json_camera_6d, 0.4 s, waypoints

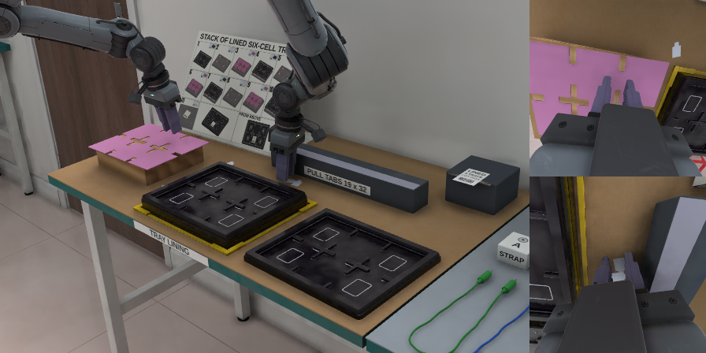R 50 -9 1684, -6 87 48, 47 -40 78, 24. L -243 -131 1798, 21 81 55, 71 26 -66, 24. Base. Camera 732, -7 -90 -42
{"right": {"position": [0.050, -0.009, 1.684], "rotation": [-0.881, -0.271, 0.389, 0.471, -0.404, 0.785], "gripper": 0.024}, "left": {"position": [-0.243, -0.131, 1.798], "rotation": [0.674, -0.525, 0.519, 0.708, 0.257, -0.658], "gripper": 0.024}, "base": [0.000, 0.000, 0.000]}

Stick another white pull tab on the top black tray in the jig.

{"right": {"position": [0.051, -0.005, 1.686], "rotation": [-0.876, -0.275, 0.395, 0.478, -0.402, 0.781], "gripper": 0.024}, "left": {"position": [-0.243, -0.131, 1.798], "rotation": [0.674, -0.525, 0.519, 0.708, 0.257, -0.658], "gripper": 0.024}, "base": [0.000, 0.000, 0.000]}
